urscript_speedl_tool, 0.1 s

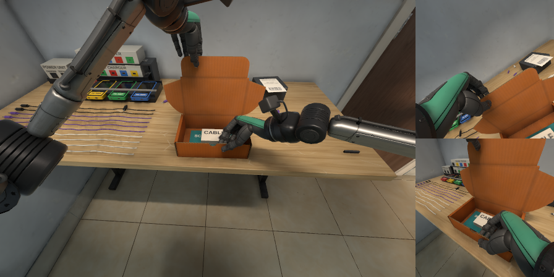R 47 339 314, -62 77 -14, -21 0 98, 6, tips 15 36 124, 21 57 125, 4 56 125, -13 56 122, -26 58 109. L -30 153 450, 11 95 30, -9 31 -95, 5, tips 15 -36 124, 21 -56 126, 4 -55 125, -13 -56 122, -28 -56 110. Base. Head 0 31. Camera 1197, 0 71 71, 100 0 0

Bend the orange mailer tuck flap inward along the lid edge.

speedl(in_tool([0.000, 0.000, 0.000, 0.00, 0.00, 0.00]), a=5) # right
rq_move(254) # right
set_thumb([0.000, 0.000, 0.000]) # right
set_index([0.000, -0.024, 0.001]) # right
set_middle([0.000, -0.015, 0.001]) # right
set_ring([0.000, -0.014, 0.001]) # right
set_little([-0.003, -0.014, 0.000]) # right
speedl(in_tool([0.003, 0.004, 0.004, 0.00, 0.00, 0.00]), a=5) # left
rq_move(255) # left
set_thumb([0.001, -0.009, 0.001]) # left
set_index([0.000, 0.014, 0.001]) # left
set_middle([0.000, 0.013, 0.001]) # left
set_ring([0.000, 0.012, 0.000]) # left
set_little([0.000, 0.000, 0.000]) # left
set_base([0.000, 0.000, 0.00])
set_head([0.00, 0.00])
